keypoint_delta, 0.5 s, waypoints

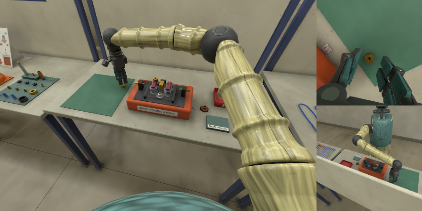R -218 466 706, 0 100 0, -48 0 88, 46. Base. Head -7 44. Camera 531, 0 70 72, 100 0 0

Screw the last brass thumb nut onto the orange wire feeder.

R502526501495500508504500492 B500500500
